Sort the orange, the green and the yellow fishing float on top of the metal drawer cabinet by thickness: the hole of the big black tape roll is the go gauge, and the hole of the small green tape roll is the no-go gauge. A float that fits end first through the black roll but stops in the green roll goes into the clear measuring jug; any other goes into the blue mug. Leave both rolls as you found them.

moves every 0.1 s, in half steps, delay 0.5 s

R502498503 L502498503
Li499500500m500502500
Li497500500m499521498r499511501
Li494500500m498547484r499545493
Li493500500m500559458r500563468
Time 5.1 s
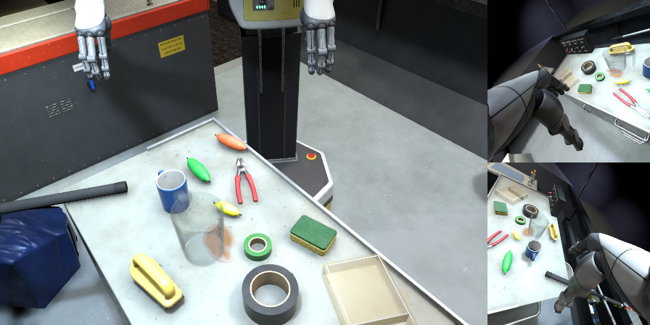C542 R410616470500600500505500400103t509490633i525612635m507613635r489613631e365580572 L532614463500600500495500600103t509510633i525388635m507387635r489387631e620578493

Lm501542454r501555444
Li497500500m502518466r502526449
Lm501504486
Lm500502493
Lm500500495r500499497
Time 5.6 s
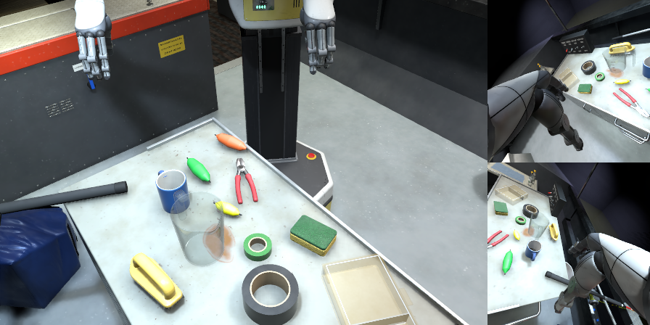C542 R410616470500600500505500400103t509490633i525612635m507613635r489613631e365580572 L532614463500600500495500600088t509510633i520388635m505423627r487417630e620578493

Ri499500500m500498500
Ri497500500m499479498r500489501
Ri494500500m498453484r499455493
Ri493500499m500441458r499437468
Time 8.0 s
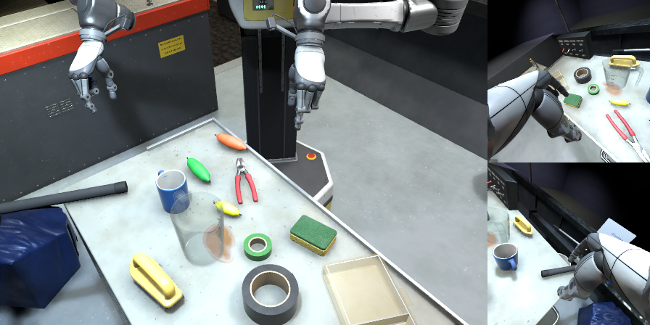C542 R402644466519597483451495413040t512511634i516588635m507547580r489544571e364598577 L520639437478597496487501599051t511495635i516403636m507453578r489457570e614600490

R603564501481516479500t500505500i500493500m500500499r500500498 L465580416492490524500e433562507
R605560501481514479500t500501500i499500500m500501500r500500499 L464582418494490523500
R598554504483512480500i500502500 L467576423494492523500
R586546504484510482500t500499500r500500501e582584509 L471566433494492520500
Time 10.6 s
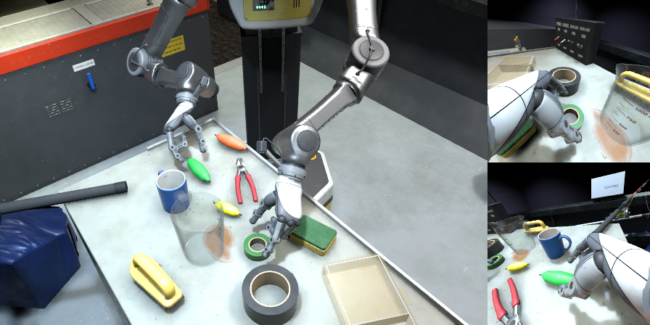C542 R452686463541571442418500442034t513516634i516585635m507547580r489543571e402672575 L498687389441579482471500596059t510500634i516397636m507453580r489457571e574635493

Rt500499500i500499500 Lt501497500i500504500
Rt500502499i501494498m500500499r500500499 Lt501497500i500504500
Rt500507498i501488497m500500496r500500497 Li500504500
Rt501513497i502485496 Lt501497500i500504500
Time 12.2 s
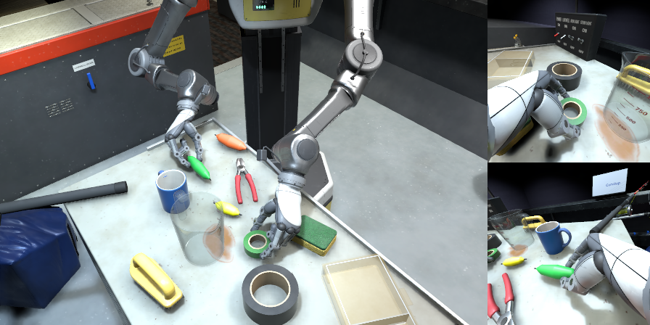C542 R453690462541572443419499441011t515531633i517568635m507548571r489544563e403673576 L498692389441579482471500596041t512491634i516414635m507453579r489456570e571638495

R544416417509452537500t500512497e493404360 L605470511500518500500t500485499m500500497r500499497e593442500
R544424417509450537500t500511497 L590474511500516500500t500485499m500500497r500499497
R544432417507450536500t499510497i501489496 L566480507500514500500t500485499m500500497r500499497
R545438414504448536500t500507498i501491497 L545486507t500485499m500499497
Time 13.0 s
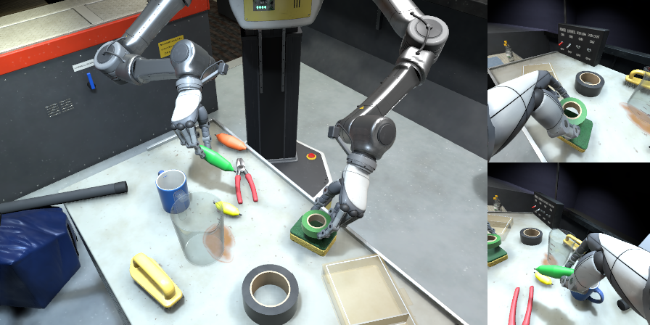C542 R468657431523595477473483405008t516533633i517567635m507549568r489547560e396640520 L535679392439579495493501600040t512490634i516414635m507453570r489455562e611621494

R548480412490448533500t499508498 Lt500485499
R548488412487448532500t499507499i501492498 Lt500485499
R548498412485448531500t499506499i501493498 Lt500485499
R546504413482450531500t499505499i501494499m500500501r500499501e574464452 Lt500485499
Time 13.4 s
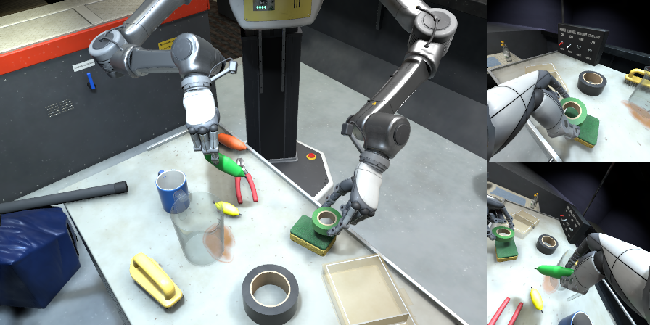C542 R476649415508598484510483402009t516532634i517567635m507549568r489547560e402627506 L537678392438579497495500600040t512490634i516414635m507452568r489454561e613618494

R547510415477452531500t499504499i501496499m500499502r500499502 Lt500485499
R546518416476452532500t499502499i501497499m500499503r500499503 Lt500485499
R548528419471452533500t498502499i500497499m500499504r500499503 Lt500485499
R547534422470454531500t499501499i500498499m500500505r500499504 Lt500485499
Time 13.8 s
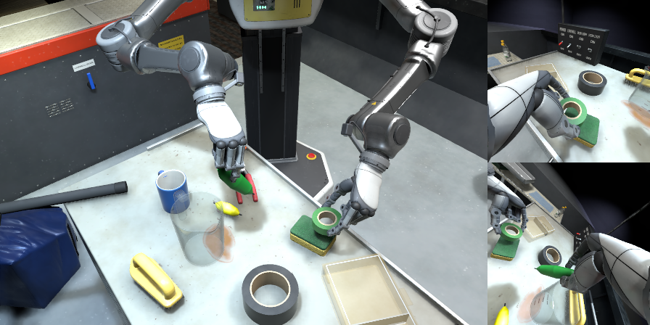C542 R486645393490596476554485417010t515532634i517567635m507549568r489547560e417614490 L537678392438579497495499600040t512490634i516414635m507452567r489454560e613618494

R542544432471460528500t499504499i500496499m500500504 Lt500485499
R537552443471466526500t499509498i501492498m500500501r500500501 Lt500485499
R527564461477474520500t500513497i502488497m500500498r500500498 Lt499485499
R519572474483482514500t500515496i502486496m500500497r500501497 Lt499485499
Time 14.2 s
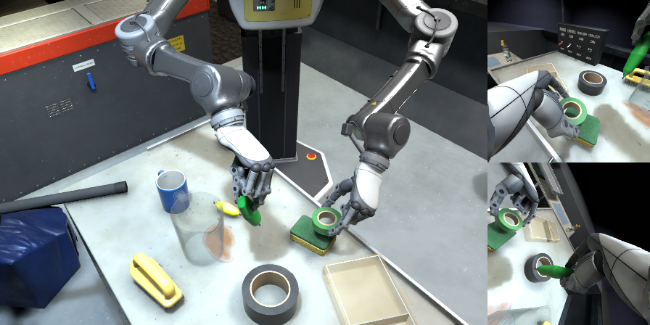C542 R494647377480589459579489440010t515531634i517568635m507548570r489546563e429608484 L537678392438579497495500600040t512490634i516414635m507452567r489454560e613618494

R508574490t499513497m500500497 Lt499485499
R504568502497498502500t499510498i501489497m500500497r500501497 Lt499485499
R499552510498500501500t499507499i501492498 Lt499485499
R499534510t498504499i501495499m500501498 Lt499485499
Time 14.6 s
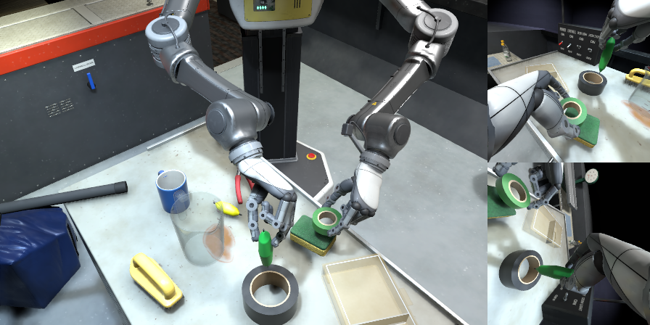C542 R503657360479573435594498467010t515532634i517568635m507547573r489545565e452609479 L537678392438579497495499600040t512490634i516414635m507452567r489454560e614618494

R498516511t498503499i500497499m500501501r500500501 Lt499485499
Rt498503499m500500502r500499502 Lt499485499
Rt498502499i500498499m500499504r500499503 Lt499485499
Rt499502499m500499504r500499504 Lt499485499
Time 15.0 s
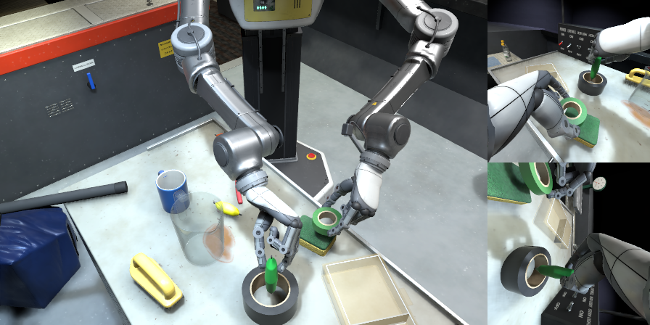C542 R504670357479570432596500471009t516532634i517567635m507547570r489546562e462614480 L537678392438579497495499600040t512490634i516414635m507452567r489454560e614618494

Rt499502500i500498500m499500504 Lt499485499
Rt499505499i501496499 Lt499485499
Rt499506499m500500501 Lt499485499
Rt499505499i501495499 Lt499485499
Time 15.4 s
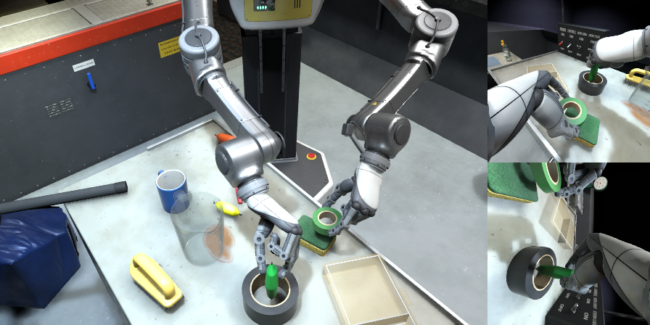C542 R504673357479570431596500471010t515531634i516568635m507547571r489545563e466616480 L537678392438579497495499600040t512490634i516414635m507452567r489454560e614618494

Rt499505499m500500499r500500499 L496498505t499485499
Rt499505499 Lt499485499
Rt499504499 Lt499485499
Rt498504499 Lt499485499
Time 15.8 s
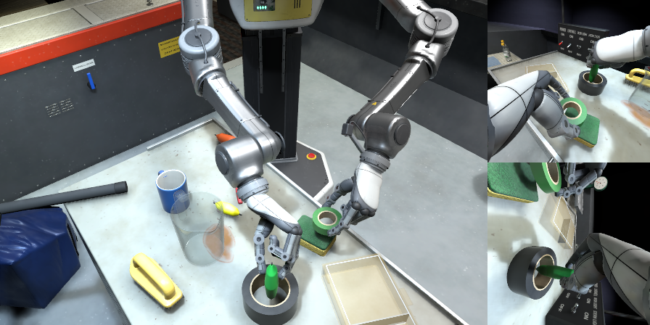C542 R504673357479570431596500471011t515531634i517568636m507547575r489545566e466616480 L537678392438579497495499600040t512490634i516414635m507452567r489454560e614618494

Rt499503499i500496499m500500501r500500501 Lt499485499
R498492511t499502499i500497499 L496498505t499485499
R498484511t499502499m500500502r500499502 L489498505t499485499
R498474511t499502500m500500502r500499502 L476496503t499485499
R498456511t499505499i500496499m500500502 L458496501t499485499
R497442514503498501500t500507499i501495499m500501500 L439498501t499485499
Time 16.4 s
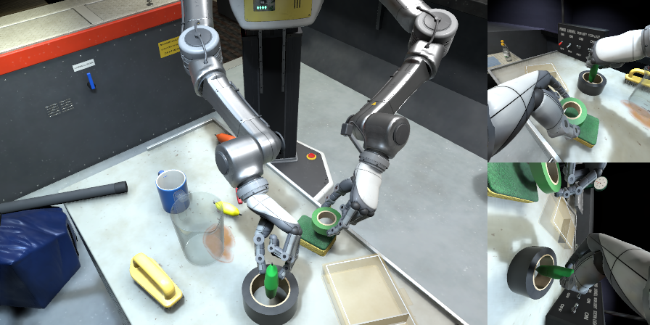C542 R504673357479570431596500471011t515531634i517568636m507547574r489545565e466616480 L537678393438579497495499600040t512490634i516414635m507452567r489454560e613618494

R491434523507492503500t500507499m500500499r500501499e459456491 L426498500t499485499
R488434534510482505500t500506499m500500498r500501498 L419496500497500499500t499485499
R485444547514470507500t499504499 L423496499t499485499
R489456560518460505500t499504499 L436498501t498485499e438502488
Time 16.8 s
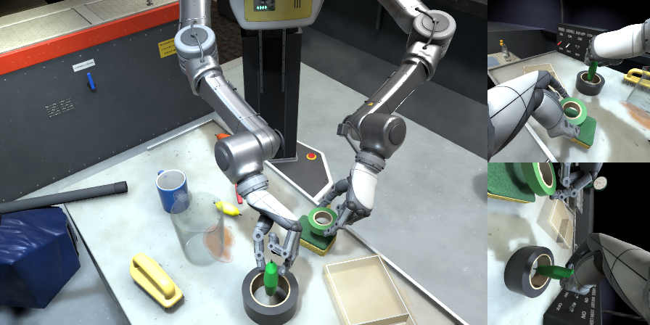C542 R504670358479570432596500471012t515529634i517568636m507547576r489544567e463615480 L534678392438579497495499600040t512490634i516414635m507452567r489454560e612619493

R497466569517450504500t499504499i500495499 L455496500t498485499e451496491
R505472575514442500500t499503499i500496499 L473496503t498485499
R511478576509438496500t499503499i500497499m500500501r500499501 L489498505t498485499
R514480574502436492500t499503499 Lt498485499
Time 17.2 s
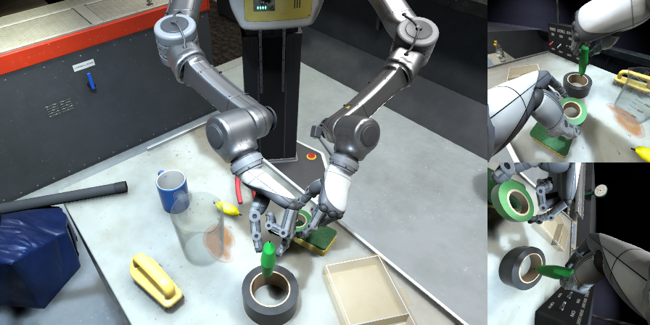C542 R502658362482573433598505479010t515531634i517569636m507547575r489545566e453607479 L518678392438579497495500600040t512490634i516414635m507452567r489454560e602622491

R516484568495438489500t499503499m500500502r500499502 Lt498485499
R513488565493442485500t499503499 Lt498485499
R511492557491452487500t500507499i501494499 Lt498485498i502514498
R509498547492462488500t500510498i501491498m500500497r500501498 Lt498485498
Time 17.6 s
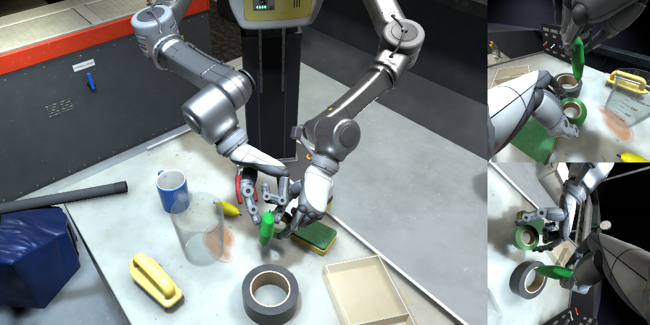C542 R503652375504578438598507516011t515530634i517568636m507547574r489545566e442601479 L510678391439579497495500600040t512490634i516414635m507452567r489454560e593622489

R508504531495474492500t500512497i501489497r500500497 L500498504t498485499
R506506517498484494500t500509498i501490497m500500497r500500497 Lt498485499
R504504509t499505499i501494498m500500497r500501497 Lt498485499
Rt499504500i501495499 Lt498484499i501513499
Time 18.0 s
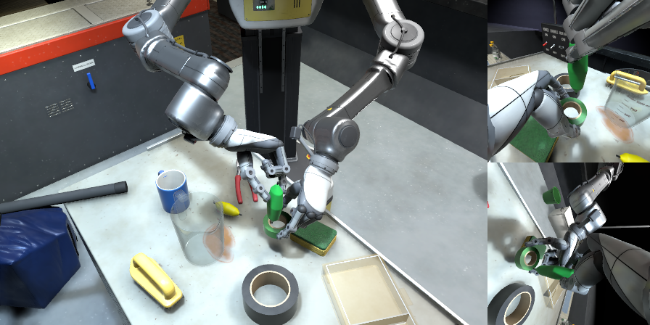C542 R507648390538573444581502558011t515530634i517568636m507547576r489544568e435606482 L510678391438579497495500600040t512490634i516414635m507452567r489454560e593623489

Rt499504499i501496499m500501500r500501500 Lt498484499
Rt499503499i500497499m500500502r500500502 Lt498484499
Rt499503499i500497499m500500503r500499503 Lt498485499
Rt499502499m500499503r500499503 Lt498486499
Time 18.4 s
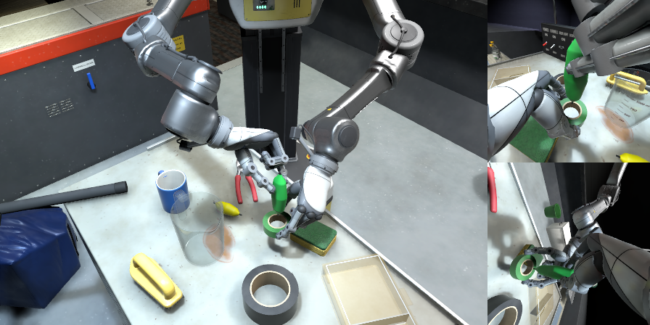C542 R508649394548570447573500568010t515531634i517567636m507547573r489544565e435609482 L509678391438579497495500600041t512490634i517415635m507452567r489454560e592623489

Rt499502500i500498500m500500503 L502498503t498486499
Rt499503499i500497499 Lt498486499
R502496506t499506499i500495499 L503496505t498486499i500514498
Rt499504499i500496499m499500500 Lt498486499
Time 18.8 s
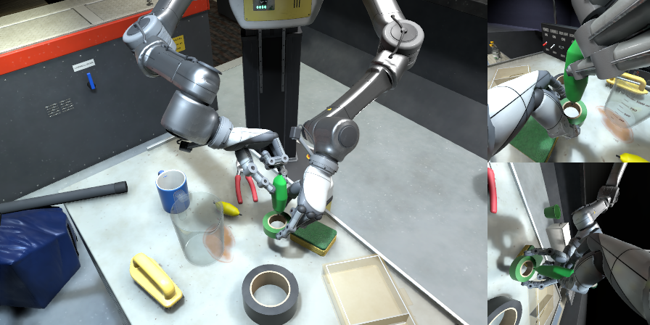C542 R508649394549570448573500568011t515530634i517568635m507547573r489545565e435609482 L509678391438579497495500600040t512489634i518414636m507452567r489454560e592623489

Rt499504499 L502498503t498486499
Rt499503499i501497499 Lt498485499
R499500503496500498500t499503499 Lt498485499
R498502504491500494500t499502500m500500501r500500501e493508504 Lt498485499
R496506505484500489500t499506499i500496499 Lt498485499
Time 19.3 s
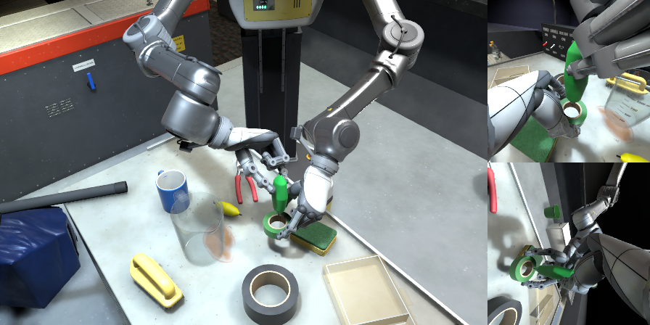C542 R508649394549570448573500568011t515530634i516568636m507547576r489544567e435609482 L510678391438579497495500600040t512489634i517414636m507452567r489454560e593623489

R494510506479500485500t499506499i500495499m500500499r500500499 Lt498485499
R494524506479500485500t499507499 Lt498485499
R494534506481500486500t499505499m500500498 Lt498485499
R499544506486500490500t499505499r500500499 Lt498485499
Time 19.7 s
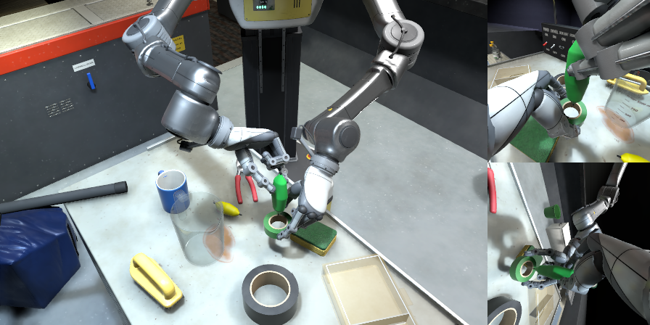C542 R508650394549569447573500568011t515530634i517568636m506547576r489544567e433610483 L510678391438579497495500600040t512490634i517414636m507452567r489454560e593623489

R500546504t499505499m500500499 Lt498485499
R502540503t499504499i501496499 Lt498485499
R502532503t499503499 Lt498485499
R502526503500500500500t499502500i500498500 Lt498486499i502515498
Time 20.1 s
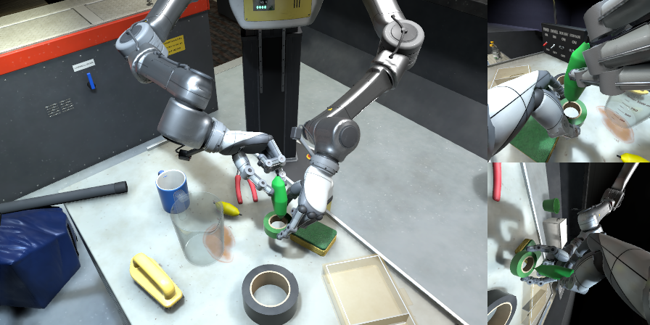C542 R507652394555557439573503568011t515531634i517568636m507547575r489544567e428616486 L510678391439579497495500600040t512490634i517414636m507452567r489454560e593623489

R502518503t500501500i500499500 L500490504500500500500t498487499
Ri499500500 Lt498486499
R499498503t500500499i500501500 Lt498486498
Rt500499500 Lt498486498
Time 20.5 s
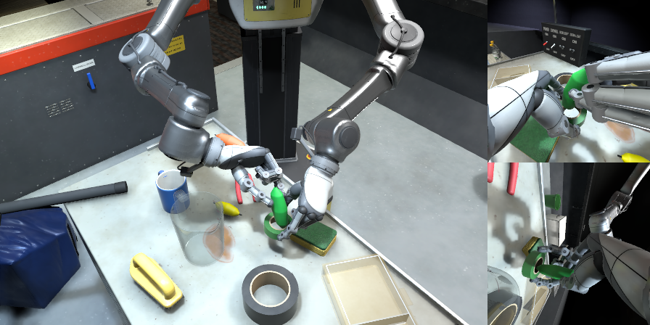C542 R507661394557551436574503568011t515530635i516568636m507547574r489544566e428624489 L510679391439579497495500600040t512489634i516413636m507452567r489454560e592623489

Rt500498500i500502500 L500498504t498486498
Rt499495500i500506499m500500501r500500501 Lt498486499
Rt499493499i500509499m500500502r500500503 Lt498485499
Rr500499504 Lt498485499
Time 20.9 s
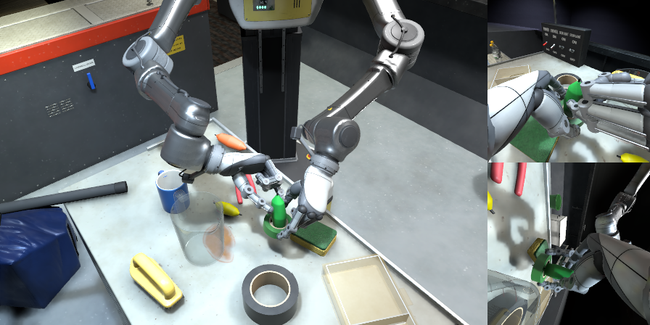C542 R507665395557550436573503568013t515529635i516569636m507547574r489544566e429626489 L510678391439579497495500600040t512489634i517414635m507452567r489454560e593622489

Rt500498500m500500502 Lt498485499
Rt500502500i499500500m500500504r500500503 Lt498485499
R502498503t501506500i500496500m500500504 Lt498485499
R504498502t501506500i500492500r500500501 Lt498485499
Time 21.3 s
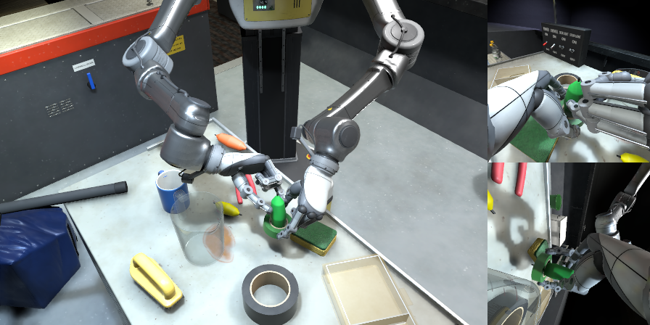C542 R507665394557551436573503568016t515527635i517572636m507547574r489544566e429626489 L510678391439579497495500600040t512490634i517414635m507452567r489454560e592622489

R506498501i500495500e513492491 Lt498485499
R507498503t501503500i500495500 Lt498485499
R505498504t501503500i500496500 Lt498485499
R504498502t501503500i500496500 Lt498485499
